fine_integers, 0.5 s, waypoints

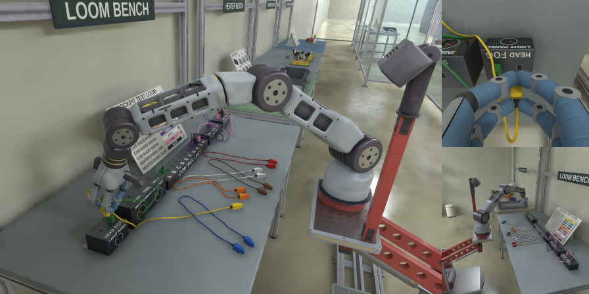R 917 460 158, 29 -1 -96, -1 100 -2, 0, tips 18 -3 146, 18 7 147, -18 10 147, -18 -8 147. Base. Camera 421 1015 679, 27 -86 -44, -94 -33 4
91743,45957,15765,-192,28462,-231,0,1842,-330,14642,1842,729,14658,-1842,982,14650,-1842,-754,14679,0,0,0

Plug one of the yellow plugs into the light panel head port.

94525,46421,13638,-27,28161,-69,0,1842,835,14073,1842,-1013,13847,-1842,-813,13847,-1842,1044,13809,2,-2,1
